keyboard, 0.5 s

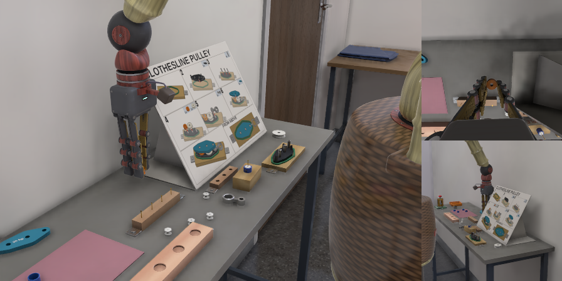R -151 413 842, 0 100 0, 46 0 89, 24. Camera 1264, 0 39 92, 100 0 0

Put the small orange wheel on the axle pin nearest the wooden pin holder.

> d79 r35 s27 q20 x5
